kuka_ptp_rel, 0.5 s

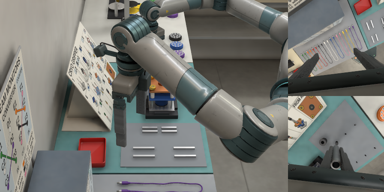R joints 93 37 -92 87 -88 89 82, 678 -234 881, 0 0 -100, -54 -84 0, 24. L joints 162 65 -134 87 -65 116 -163, 452 560 1212, 0 0 -100, 0 -100 0, 128. Torso joints 609. Base. Camera 105 1450 1979, 27 -77 -58, -94 -34 1

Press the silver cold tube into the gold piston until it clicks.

R: PTP_REL {A1 7.13, A2 -3.54, A3 2.67, A4 6.03, A5 6.70, A6 5.43, A7 9.27}
R: GRIP(12.4)
